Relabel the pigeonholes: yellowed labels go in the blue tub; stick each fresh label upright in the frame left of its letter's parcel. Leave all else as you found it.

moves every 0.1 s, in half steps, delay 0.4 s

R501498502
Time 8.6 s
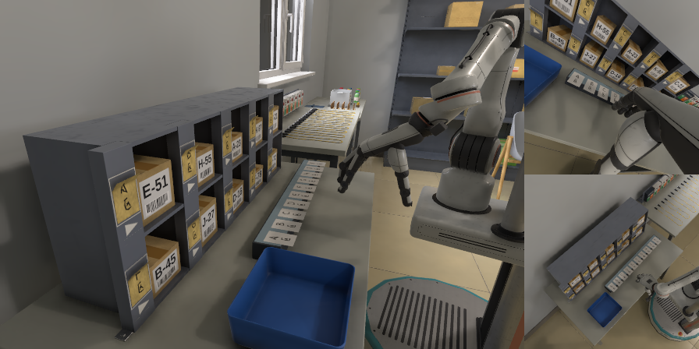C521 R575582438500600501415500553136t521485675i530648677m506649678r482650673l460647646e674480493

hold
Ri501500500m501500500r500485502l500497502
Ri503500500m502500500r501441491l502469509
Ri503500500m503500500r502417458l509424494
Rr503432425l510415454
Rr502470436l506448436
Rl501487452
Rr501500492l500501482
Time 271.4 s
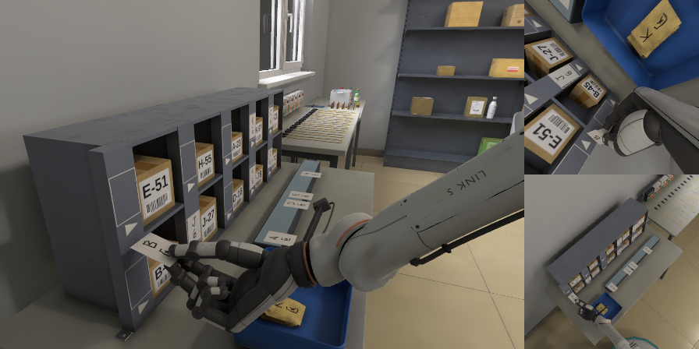C521 R466579359404477516479597513000t522555676i533574678m509575678r486557591l470555583e602493306

R497506504494500483500
R497504504494500487500
R497504504495500489500
R499504503495500489500
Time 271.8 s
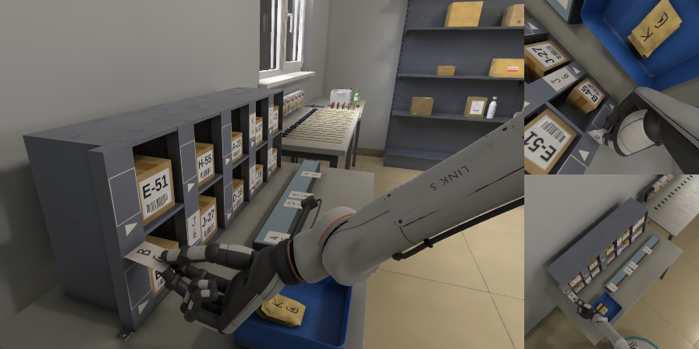C521 R464583360402490517492599509000t522555676i533574678m509575678r486557591l470555583e602493305

R498502501496500491500
R498504501496500491500
R497504499496500491500
R498504501495500489500
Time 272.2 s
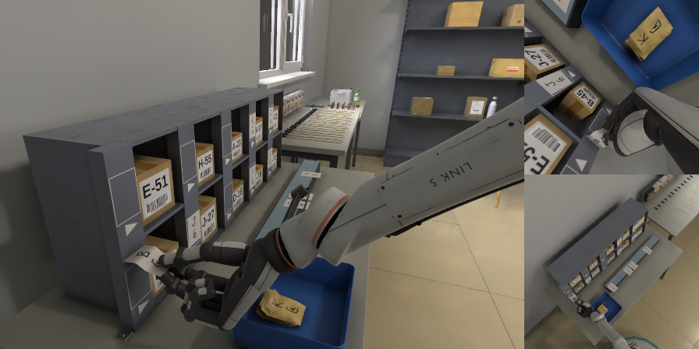C521 R463585360401501517502600505000t522555676i533574678m509575678r486557591l470555583e602493306

R498504501496500487500
R499504503495500485500
R498506501492500484500
R496510502490500480500
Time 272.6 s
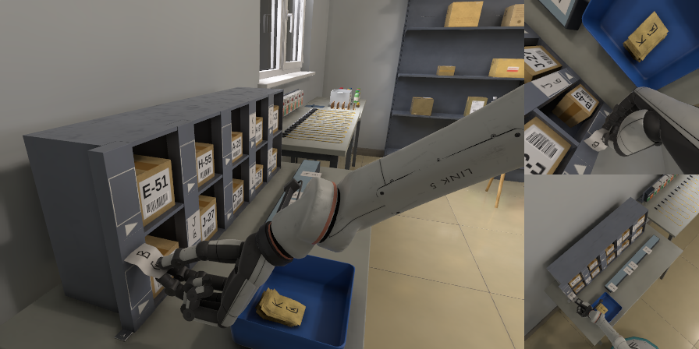C521 R462586360402509517509600502000t522555676i533574678m509575678r486557591l470555583e601493306

R497510504491500478500
R497506504492500479500
R496504502493500481500
R496504500494500483500
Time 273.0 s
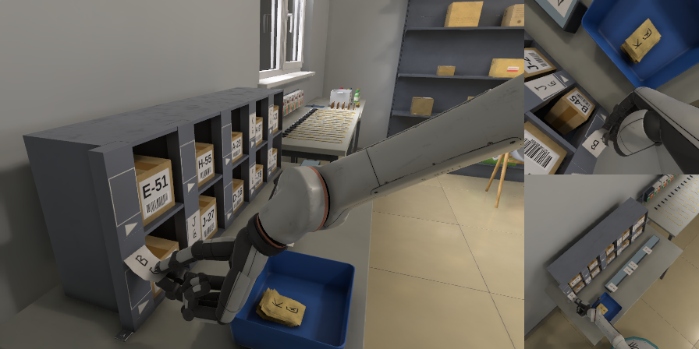C521 R462588360404522516522598498000t522555676i533574678m509575678r486557591l470555583e598494308

R494504501492500479500
R492502502490500474500
R489502505490500474500
R484502508493500481500
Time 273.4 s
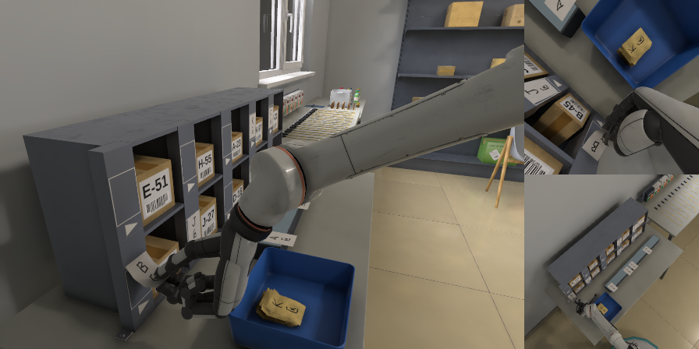C521 R461591361409538514537592492000t522555676i533574678m509575678r486557591l470555583e593496310

R481504507497500493500
R483508506500500504500
R487514504505500515500
R489516505509500524500
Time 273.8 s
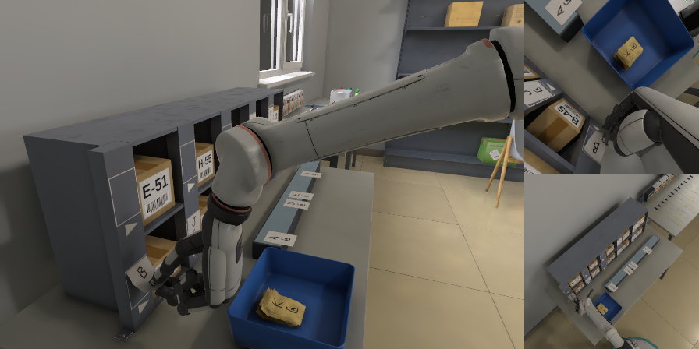C521 R460593362417555512554583487000t522555676i533574678m509575678r486557591l470555583e583500314

R493516503511500528500
R495514503510500526500
R499508503508500521500
R503502501505500511500
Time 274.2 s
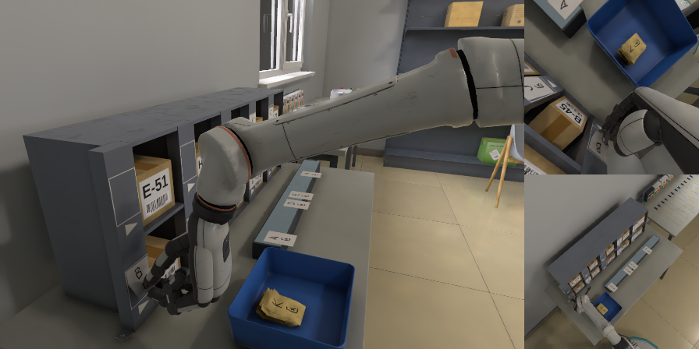C521 R455596363415551512550586488000t522555676i533575678m509575678r486557591l470555583e582500314

hold
hold
R503498501
hold
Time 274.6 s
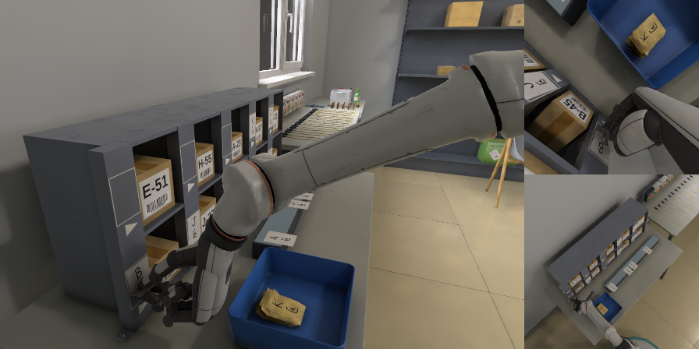C521 R453598364408535515534594493000t522555676i533574678m509575678r486557591l470555583e585499313

hold
R503498501
hold
hold
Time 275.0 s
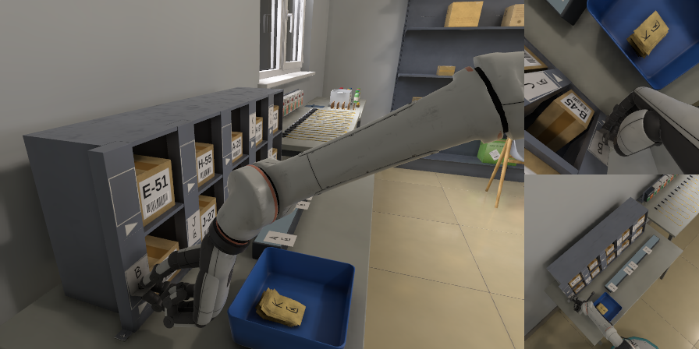C521 R453598364407534515534594494000t522555676i533574678m509575678r486557591l470555583e585499313

hold
R501498502502500499500
R497500504504500498500
R495500504
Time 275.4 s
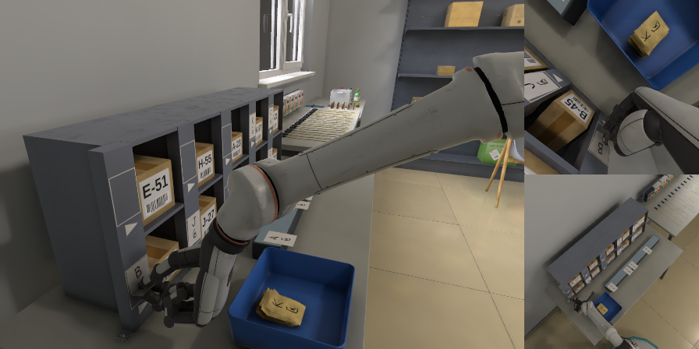C521 R453598364407535515534594494000t522555676i533574678m509575678r486557591l470555583e585499313

R495498504
R503498501
hold
hold
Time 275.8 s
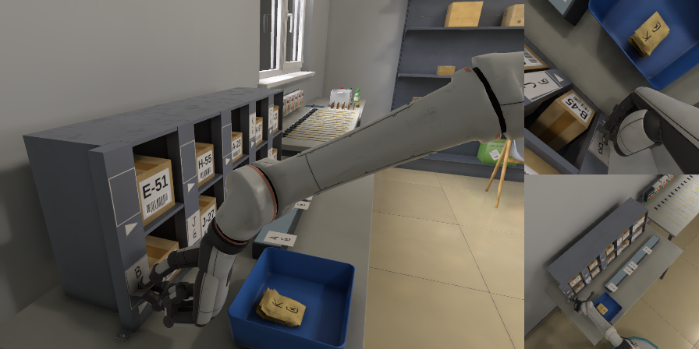C521 R453598364408535516535594495000t521555676i533574678m509575678r486557591l470555583e584499313

hold
hold
hold
R499496503
